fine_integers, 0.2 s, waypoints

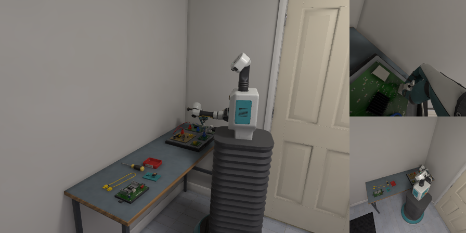R 307 -646 75, -18 -2 -98, -33 -94 8, 5, tips 14 34 124, 16 62 126, 7 45 62, -10 43 56, -22 42 51. Base. Camera 68 1635 888, 21 -93 -31, -97 -22 1
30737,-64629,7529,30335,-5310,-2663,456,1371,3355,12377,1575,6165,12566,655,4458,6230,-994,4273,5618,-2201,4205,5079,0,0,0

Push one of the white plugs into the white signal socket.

30611,-64739,7632,30370,-5316,-2543,294,1471,2855,12377,1475,6465,12466,655,4458,7030,-995,3873,6318,-2101,3905,5879,8,3,1
